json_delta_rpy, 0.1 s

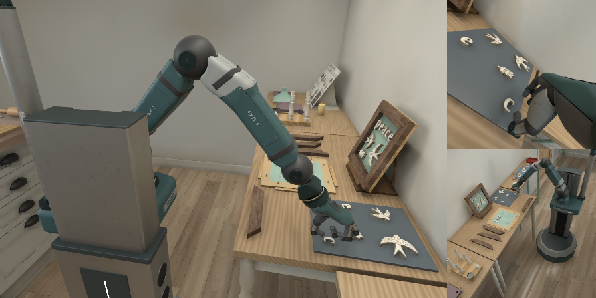R 17 -576 894, 1 0 -100, -11 -99 0, 24, tips 17 20 106, 16 74 108, 6 43 74. Base. Camera -604 -394 1432, 89 16 -42, 18 -98 1

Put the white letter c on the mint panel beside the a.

{"arm": {"position": {"x": 1.2, "y": -0.6, "z": -6.6}}}
